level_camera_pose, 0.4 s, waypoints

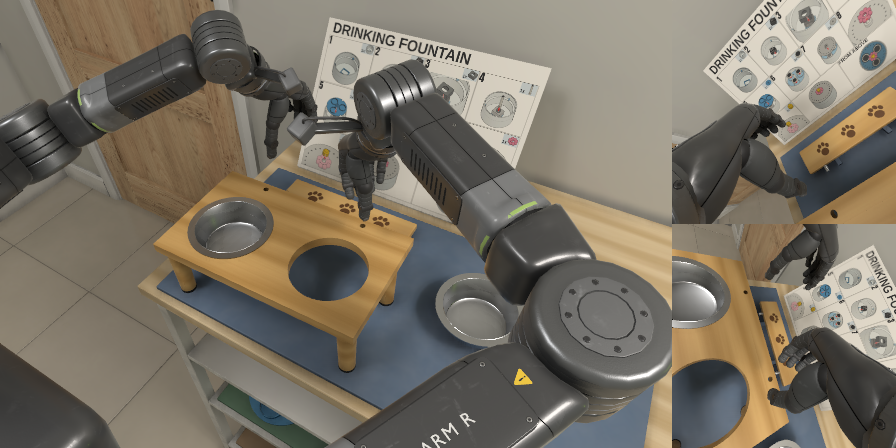R 22 504 541, 3 99 -15, -25 16 96, 41, tips 15 19 125, 21 74 126, 4 75 125, -12 75 122, -27 76 110. L -87 504 705, -1 100 -1, -58 -1 -81, 85, tips 15 3 125, 21 -97 126, 4 -96 126, -13 -97 121, -28 -96 106. Base. Camera 681, -2 71 70, 100 2 0
R505626385503599485475516596041t500500500i500500500m500500500r500500500l500500500 L478626426499600499442499419085t500500500i500500500m500500500r500500500l500500500 B500500500

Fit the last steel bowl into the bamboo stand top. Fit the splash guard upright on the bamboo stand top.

R535633376501600494470506595041 L493649423499600500449500414085l500498500
